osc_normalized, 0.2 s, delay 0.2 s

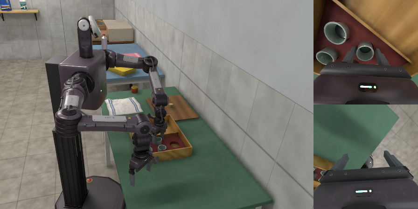R 416 -422 159, 0 0 -100, -50 -86 0, 110. L 464 15 47, -1 0 -100, 60 80 0, 61. Base. Camera 529 -1316 1027, -6 88 -48, 100 9 5

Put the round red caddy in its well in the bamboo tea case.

[0.001, -0.002, -0.001, 0.000, 0.000, 0.000, -1.00, -0.021, 0.056, 0.199, -0.007, -0.015, 0.028, -0.10, 0.000, 0.000, 0.000]
